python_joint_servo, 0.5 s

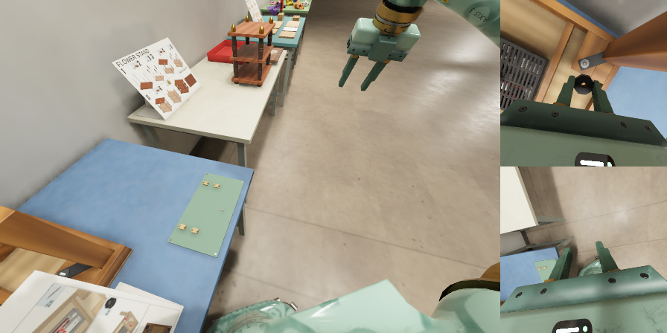R joints 122 62 -84 92 137 -129 106, 551 -391 356, 20 -4 -98, -49 -87 -6, 45. L joints 103 78 -97 79 105 -94 106, 500 614 147, 7 24 -97, 96 -27 0, 32. Torso joints 216. Base. Head -15 50. Camera 196 -20 545, 62 -17 -77, -26 -97 0
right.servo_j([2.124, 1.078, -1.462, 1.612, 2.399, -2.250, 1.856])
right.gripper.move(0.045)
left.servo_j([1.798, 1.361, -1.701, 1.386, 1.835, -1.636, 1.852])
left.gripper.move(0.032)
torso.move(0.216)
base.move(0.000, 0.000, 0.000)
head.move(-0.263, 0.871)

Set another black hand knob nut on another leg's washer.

left.servo_j([1.676, 1.297, -1.720, 1.201, 1.791, -1.446, 1.774])
left.gripper.move(0.000)
